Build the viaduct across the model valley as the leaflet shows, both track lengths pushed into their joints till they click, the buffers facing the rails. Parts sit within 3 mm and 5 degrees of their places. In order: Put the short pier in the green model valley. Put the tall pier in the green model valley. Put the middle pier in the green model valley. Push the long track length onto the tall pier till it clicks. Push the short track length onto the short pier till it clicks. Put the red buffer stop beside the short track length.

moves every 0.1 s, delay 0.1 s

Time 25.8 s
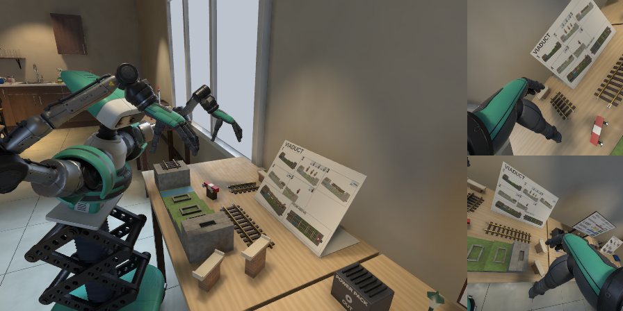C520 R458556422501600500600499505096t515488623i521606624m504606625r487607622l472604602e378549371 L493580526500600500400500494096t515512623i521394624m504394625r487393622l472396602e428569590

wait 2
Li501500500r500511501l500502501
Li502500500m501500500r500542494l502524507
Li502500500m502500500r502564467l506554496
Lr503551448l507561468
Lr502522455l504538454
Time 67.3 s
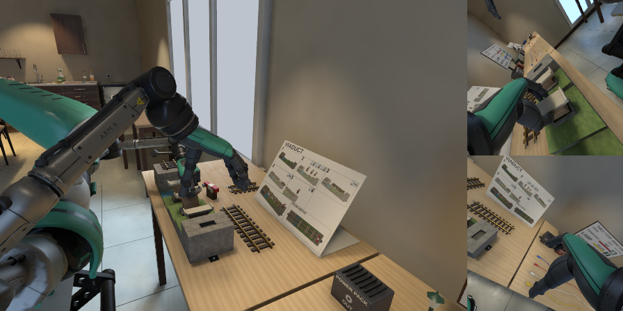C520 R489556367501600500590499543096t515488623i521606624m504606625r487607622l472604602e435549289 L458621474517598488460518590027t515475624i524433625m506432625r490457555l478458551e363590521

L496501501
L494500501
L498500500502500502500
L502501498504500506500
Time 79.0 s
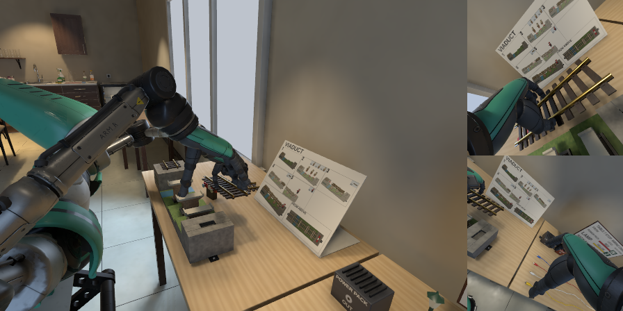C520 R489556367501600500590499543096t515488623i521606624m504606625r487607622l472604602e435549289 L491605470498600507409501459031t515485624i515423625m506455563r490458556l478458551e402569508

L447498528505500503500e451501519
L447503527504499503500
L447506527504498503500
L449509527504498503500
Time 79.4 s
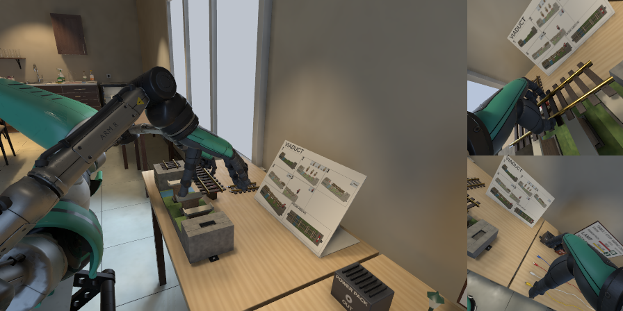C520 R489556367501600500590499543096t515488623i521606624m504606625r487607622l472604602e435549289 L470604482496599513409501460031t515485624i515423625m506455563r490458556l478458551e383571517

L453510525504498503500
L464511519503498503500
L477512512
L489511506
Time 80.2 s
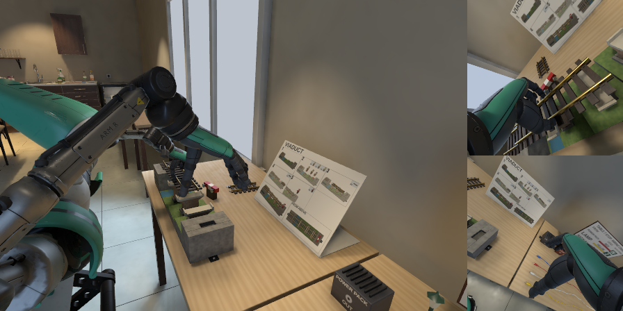C520 R489556367501600500590499543096t515488623i521606624m504606625r487607622l472604602e435549289 L448611494491598518410500457031t515485624i515423625m506455563r490458556l478458551e360578520

hold
L500506499503499501500
L500513499504499502500
L500514500504500502500
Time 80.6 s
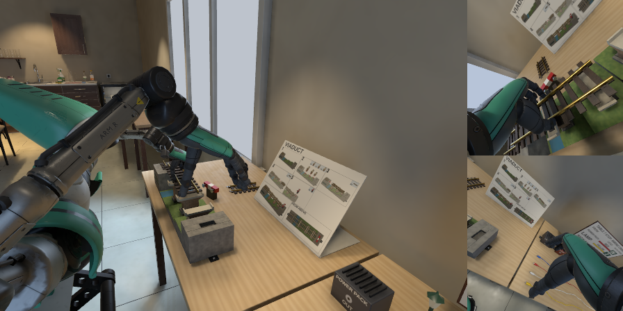C520 R489556367501600500590499543096t515488623i521606624m504606625r487607622l472604602e435549289 L448612494491598520410500456031t515485624i515423625m506455563r490458556l478458551e360578520

L500510501
L499506501
L499503501
hold
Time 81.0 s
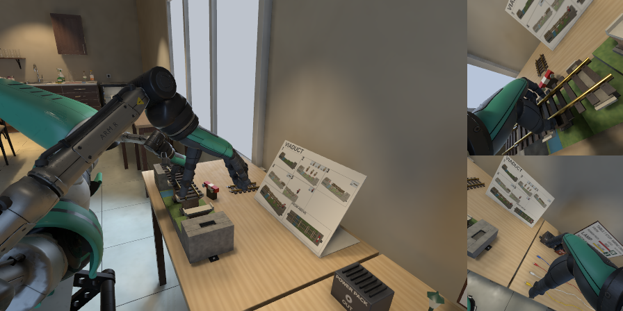C520 R489556367501600500590499543096t515488623i521606624m504606625r487607622l472604602e435549289 L448617494489597523410500456031t515485624i515423625m506455563r490458556l478458551e361579520

hold
hold
L500501500500500499500
L500501501
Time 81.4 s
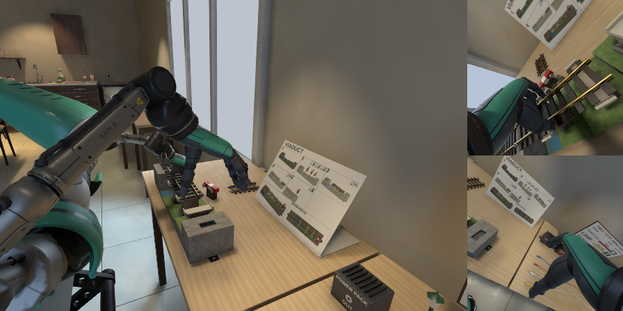C520 R489556367501600500590499543096t515488623i521606624m504606625r487607622l472604602e435549289 L448617494489597523410500456031t515485624i515423625m506455563r490458556l478458551e361580521

L499501503499500499500
L498500504
L497500505
L497500505
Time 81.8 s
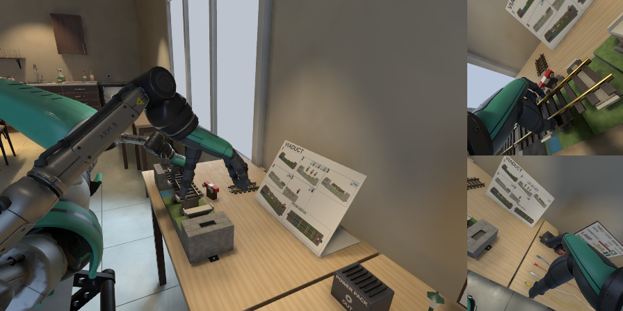C520 R489556367501600500590499543096t515488623i521606624m504606625r487607622l472604602e435549289 L448617495491597522410501456031t515485624i515423625m506455563r490458556l478458551e359580520

L497500504
hold
hold
hold
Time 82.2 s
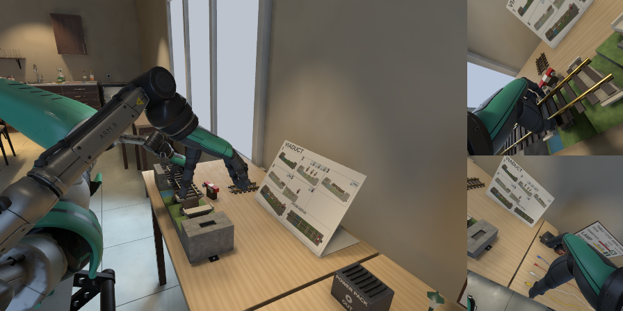C520 R489556367501600500590499543096t515488623i521606624m504606625r487607622l472604602e435549289 L447617497491597522410501456031t515485624i515423625m506455563r490458556l478458551e357581520

L499500501t503470493i503529492r500499500l500501501
L498500503t504461488i505538487
L497500505t504460487i505539486
L497500506t503459487i505540486l501500500
L497500507
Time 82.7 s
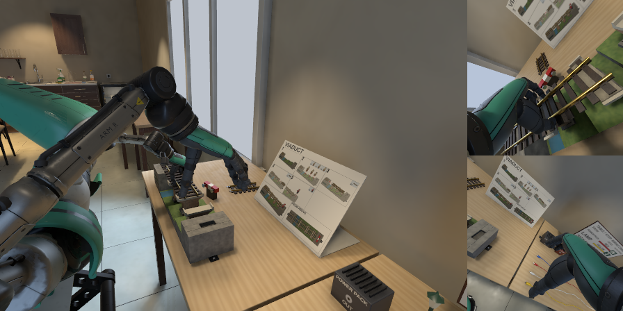C520 R489556367501600500590499543096t515488623i521606624m504606625r487607622l472604602e435549289 L447617497491597522410501457030t516484624i515423625m506455563r490457556l478459551e357581520

L496500509
L495500510
L495500511
L494501512
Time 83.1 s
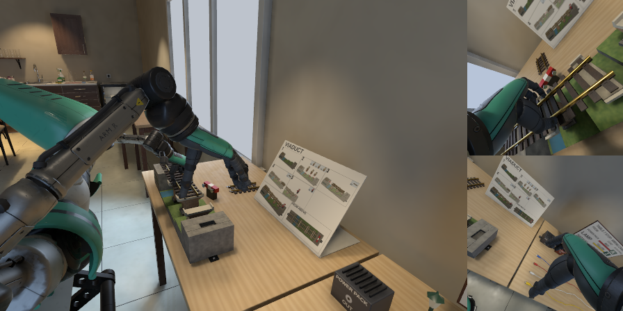C520 R489557367501600501590499543096t515488623i521606624m504606625r487607622l472604602e435549289 L446617498491597522410501457030t519484624i517423626m506455563r490457556l478459551e355581520

L494501514501498500500
L493501515
L499500502500500500500
L499501502500499500500
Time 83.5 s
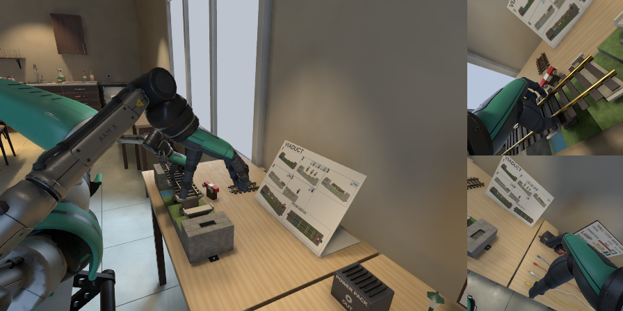C520 R489557366501600501590499543096t515488623i521606624m504606625r487607622l472604602e434549289 L446617499491597522409501458030t522484624i520423626m506455563r490457556l478459551e353582520

Lt499460487
hold
hold
hold
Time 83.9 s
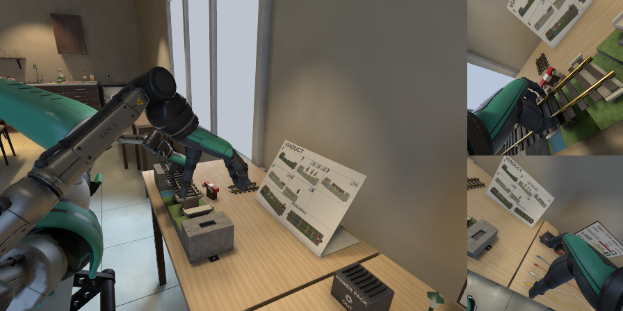C520 R489557367501600501590499543096t515488623i521606624m504606625r487607622l472604602e435549289 L446617498491597521409501458030t520484624i518423626m506455563r490457556l478459551e354582520

L500503502502496500500
L503504500503495500500t499469492i502531491
L503504500502496501500t500489499i500511499
Lt502500500i500499500
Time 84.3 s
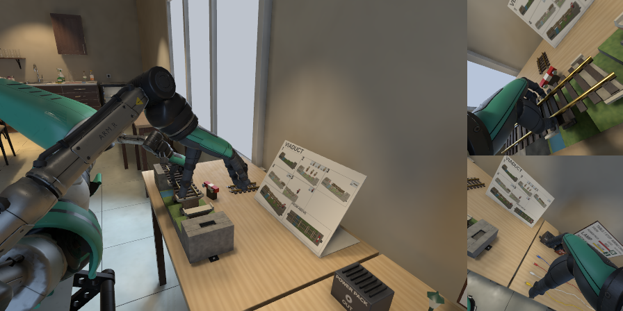C520 R489556367501600501590499543096t515488623i521606624m504606625r487607622l472604602e435549289 L446617498491597523410502455030t517484624i517423625m506455563r490457556l478459551e356581520

L501503501t503500500i500498500
Lt503500500i500497500
Lt503500500i500497500
Lt502505500i500494500m500500502r500501501l500501501
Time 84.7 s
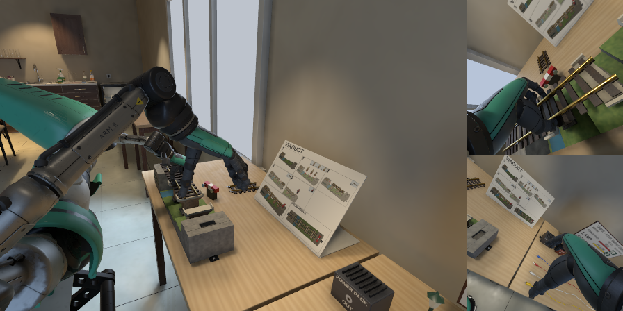C520 R489556367501600500590499543096t515488623i521606624m504606625r487607622l472604602e435549289 L447618498489597523411501454035t517488624i518421626m506455563r490457556l478459551e358581520

Lt500506500i498491500m500501505r500502504l500501504
Lt499505500i497491500m500502507r500501503l500501503
Li497493499m500501507r500501507l501501506
Lt499502500i497495499m500500506r500501505
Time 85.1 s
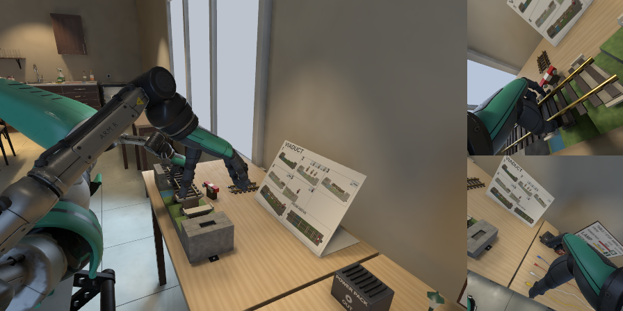C520 R489556367501600500590499543096t515488623i521606624m504606625r487607622l472604602e435549289 L447618498489597523411501454041t516491624i517415626m506457568r490459559l478460554e358581520

L499500500t500499500i499498500r500501506l501501505
Lt500488499i500510500m500500501r500500502l500500501
Lt501478498i501521499m500500497r500499498l500500498
L499499500t502468494i502532495r500500497
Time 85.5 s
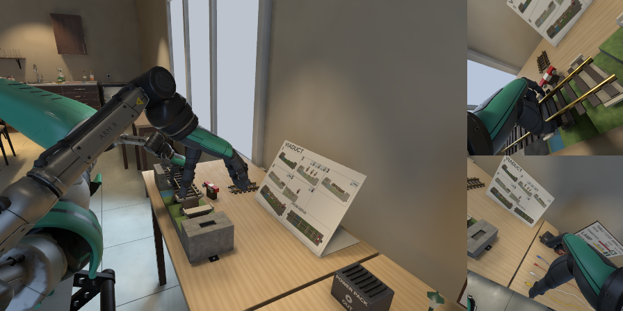C520 R489556367501600500590499543096t515488623i521606624m504606625r487607622l472604602e435549289 L447618498489597523411501454040t515490624i515412626m506457573r490460565l479461559e358581520

L499494500t502474496i502527497m500500497r500500497
L499489500t501481497i501522498m500500497r500500497l501499498
L499485500t501486498i501517499m500500497l501499498
L499483499t500490499i500513499m500500497r500500497l501499498
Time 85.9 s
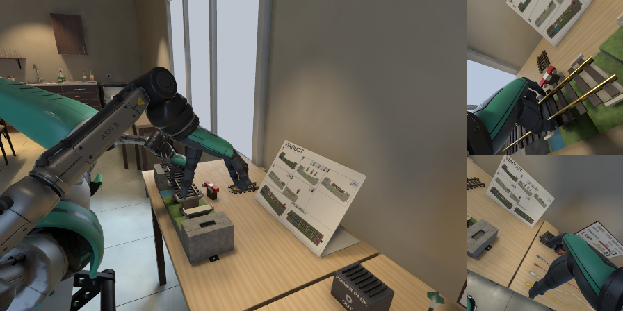C520 R489557368501600500590499543096t515488623i521606624m504606625r487607622l472604602e435549289 L447618498489597523411500454036t516486625i516414626m506457570r490459562l479460556e358581520

L500487499t499505500i499493500m500500506r500500502l500500502
hold
hold
Lr500500502l500500502
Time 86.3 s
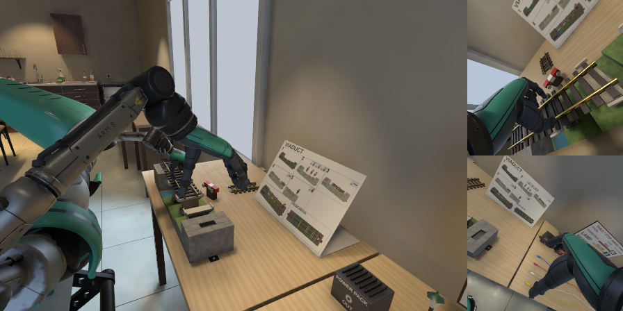C520 R489556367501600500590499543096t515488623i521606624m504606625r487607622l472604602e435549289 L447613498490597523411502454033t515486624i516419626m506457573r490459562l479460556e358580520

Lr500500502
L501498499500503499500t500502500i500499500
L505495498499508499500r500500502l500501501
L509492496498513500500t500502500i500498500
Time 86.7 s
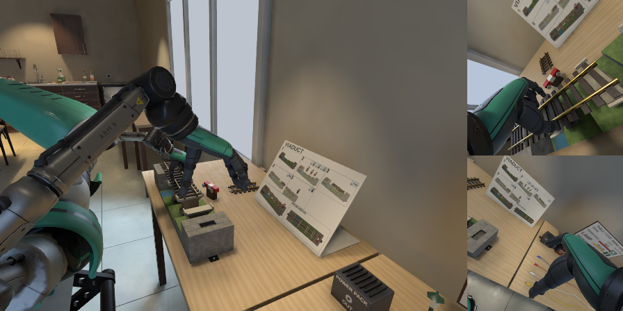C520 R489556367501600500590499543096t515488623i521606624m504606625r487607622l472604602e435549289 L447613498490597523411502455040t515491624i515416626m506457574r490459564l479460558e358580520

L511489495497517500500i500498500
L513488496497520499500t500503500i500497500
L514490497497520499500
L515492498496520499500t500503500i500497500
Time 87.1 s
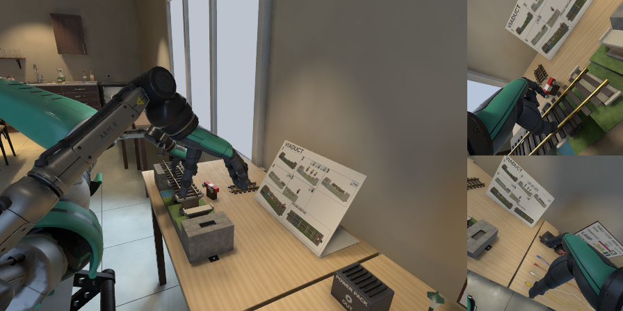C520 R489556367501600500590499543096t515488623i521606624m504606625r487607622l472604602e435549289 L451609496495597522403501476043t515493625i515413626m506457574r490459566l478461559e357580520

L515495498496520499500
L516497500496520499500t500503500i500497500
L516499501496520500500e504498501
L516499501496520500500i500498500
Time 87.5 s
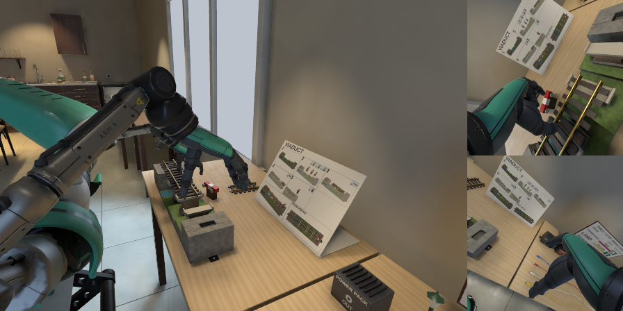C520 R489556367501600500590499543096t515488623i521606624m504606625r487607622l472604602e435549289 L458607495501598517400500504047t516496625i515410626m506457574r490459566l478461559e358580520

L516499501497521500500
L516500500498521501500
L517500501498520501500
L515500501498518500500
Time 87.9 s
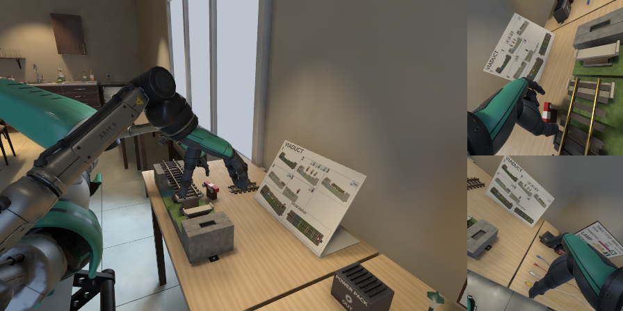C520 R489556367501600500590499543096t515488623i521606624m504606625r487607622l472604602e435549289 L465607495504599512405500533050t515497625i515409626m506457574r490459566l478461559e363580521

L512500501498516500500
L508500500499511500500
hold
hold
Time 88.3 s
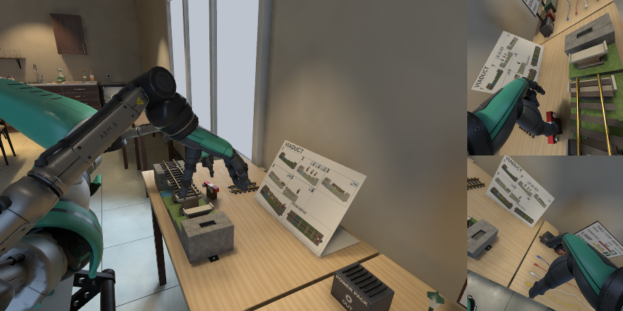C520 R489556367501600500590499543096t515488623i521606624m504606625r487607622l472604602e435549289 L470607495505599509415500553050t515497625i515409626m506457574r490459566l478461559e369580520

hold
B502501499
B507506499
B514513500
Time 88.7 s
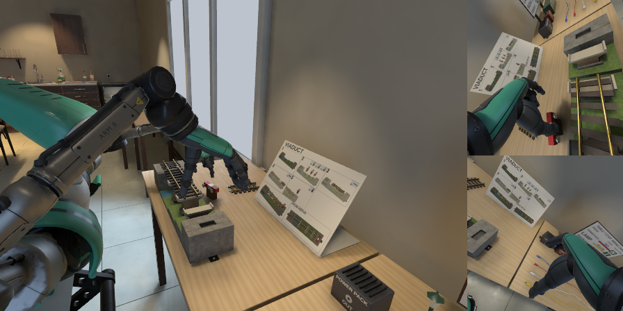C520 R489556367501600500590499543096t515488623i521606624m504606625r487607622l472604602e435549289 L470607495506599509415500553050t515497625i515409626m506457574r490459566l478461559e370580521

L501501503 B521520500
B528526500
B533531500
B537534500
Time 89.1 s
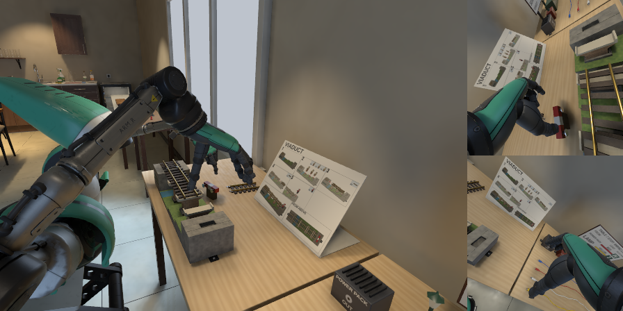C520 R493556377501600501590499543096t515488623i521606624m504606625r487607622l472604602e439549299 L474607505506599509415500553050t515497625i515409626m506457574r490459566l478461559e374580531

B539536500
B540536500
B539536500
B537533499
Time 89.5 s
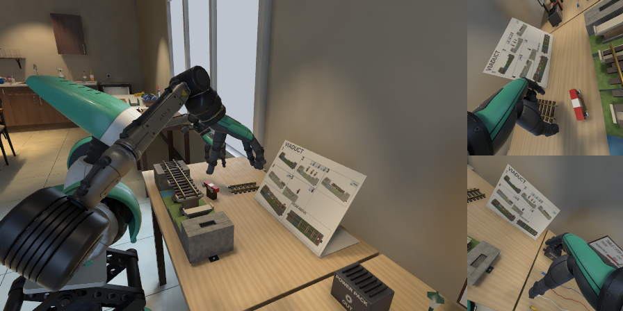C520 R501556397501600500590499543096t515488623i521606624m504606625r487607622l472604602e446549319 L482607525506599509415500553050t515497625i515409626m506457574r490459566l478461559e381580550

B532530499
B527524500
B520519500
B513511500
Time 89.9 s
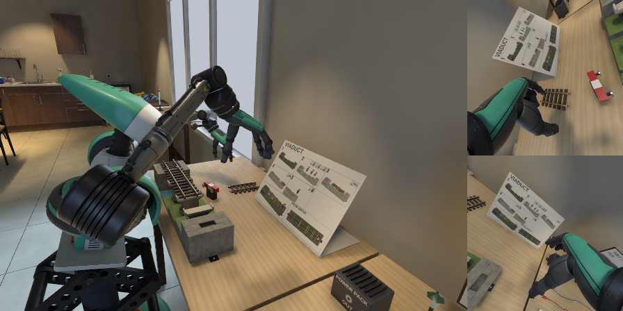C520 R508557414501600500590499543096t515488623i521606624m504606625r487607622l472604602e453549335 L489608542505599509415500553050t515497625i515409626m506457574r490459566l478461559e388580567

hold
hold
hold
hold
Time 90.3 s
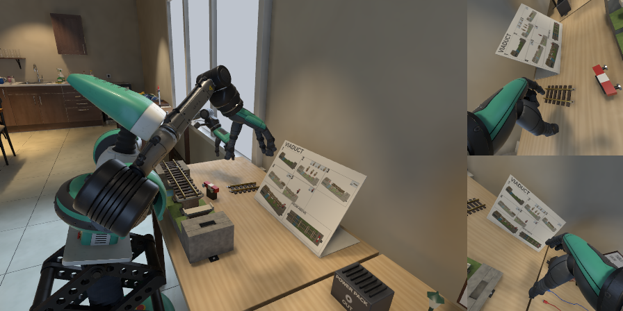C520 R510556417501600500590499543096t515488623i521606624m504606625r487607622l472604602e455549339 L491607545505599509415500553050t515497625i515409626m506457574r490459566l478461559e390580571

hold
hold
hold
hold
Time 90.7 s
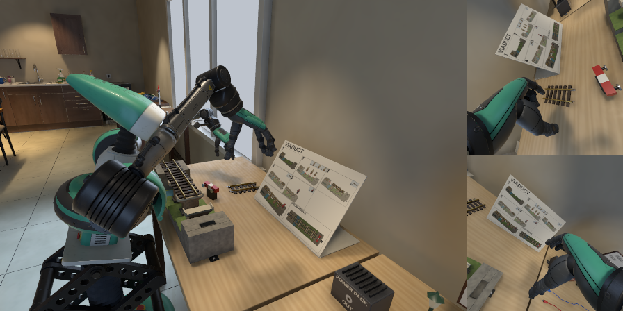C520 R510557417501600500590499543096t515488623i521606624m504606625r487607622l472604602e455549339 L491607545505599509415500553050t515497625i515409626m506457574r490459566l478461559e390580571

L506508498500504500500
L514517497499510501500
L521527495498515501500
L525530494498518501500
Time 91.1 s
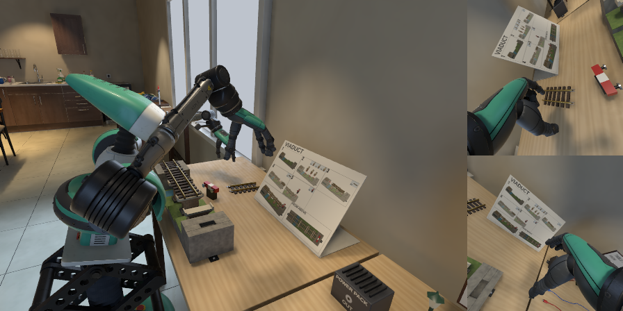C520 R509556417501600500590499543096t515488623i521606624m504606625r487607622l472604602e455549339 L493610544506600508419500558050t515497625i515409626m506457574r490459566l478461559e393581570

L526530493498519502500
L525526492498519502500
L524523491498519502500
L523521492499519502500
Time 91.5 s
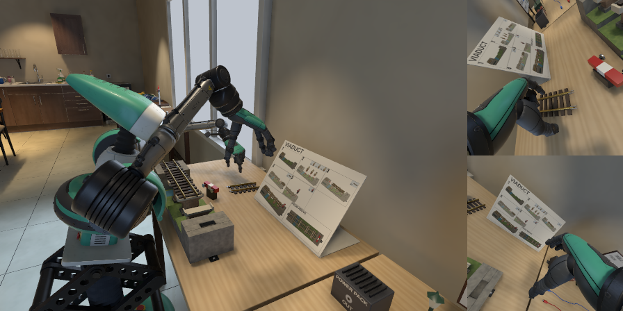C520 R510556417501600500590499543096t515488623i521606624m504606625r487607622l472604602e455549339 L503622541504600504437500577050t515497625i515409626m506457574r490459566l478461559e407585568

L523520493499519502500e540505483
L521519494499519502500
L515517495499514501500
L509514496500508501500
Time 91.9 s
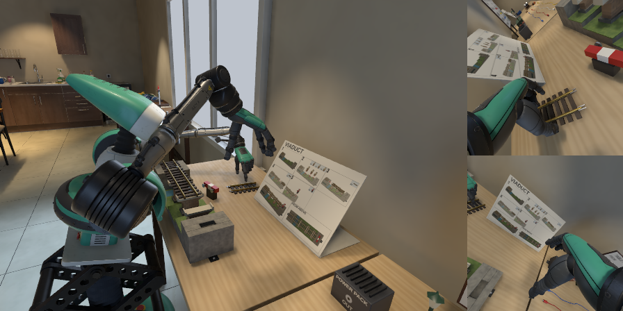C520 R510556417501600500590499543096t515488623i521606624m504606625r487607622l472604602e455549339 L512631538501600501460500592050t515497625i515409626m506457574r490459566l478461559e423588561

L504509499500503500500
L502504500500502500500
hold
hold
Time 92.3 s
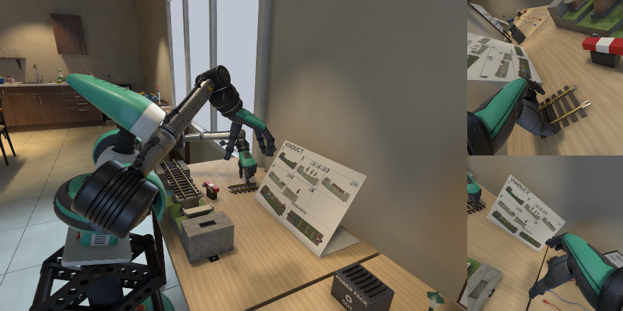C520 R509556417501600500590499543096t515488623i521606624m504606625r487607622l472604602e455549339 L515635537500600500467500594050t515497625i515409626m506457574r490459566l478461559e428590557

hold
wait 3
L499500501
hold
hold
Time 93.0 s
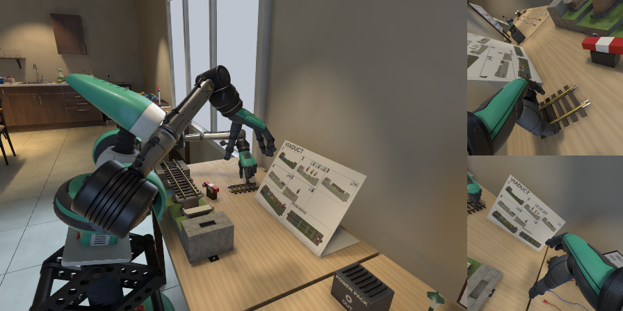C520 R510556417501600500590499543096t515488623i521606624m504606625r487607622l472604602e455549339 L515635537500600500467500595050t515497625i515409626m506457574r490459566l478461559e428590557

hold
L499507499
L499515499
L499520499
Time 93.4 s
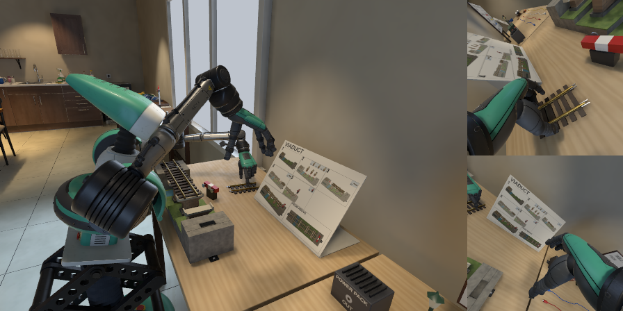C520 R510556417501600500590499543096t515488623i521606624m504606625r487607622l472604602e455549339 L515637537500600500467500595050t515497625i515409626m506457574r490459566l478461559e428591557

L499518500
L500511500
hold
Lt500501500
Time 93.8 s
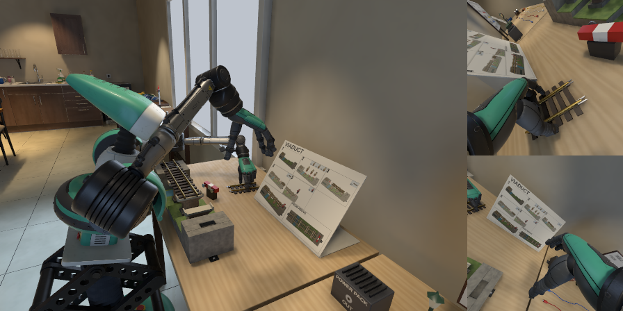C520 R510556417501600500590499543096t515488623i521606624m504606625r487607622l472604602e455549339 L514643537500600500467500595050t515498625i515408626m506457574r490459566l478461559e428594557

Lt500498500i500502500
Lt500496500i500504500
hold
Lt500495500i500504500
Lt500495500i500504500
Li500504500
Lt500496500i500505500
Lt500496500i500505500
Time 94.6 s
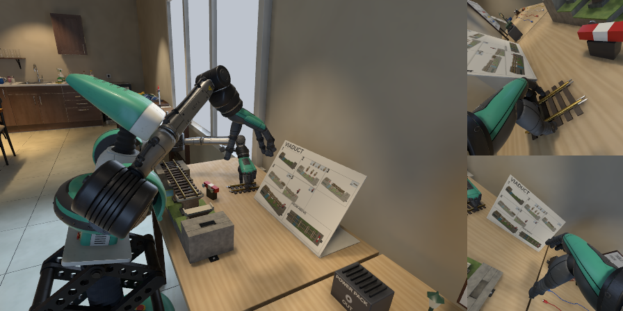C520 R510556417501600500590499543096t515488623i521606624m504606625r487607622l472604602e455549339 L514643537500600500467500595042t514492624i515414625m506457574r490459566l478461559e428594557

Li500505500
Lt501496500i501505500
Lt501496500i501505500
Li500505500
Lt500496500i500501500
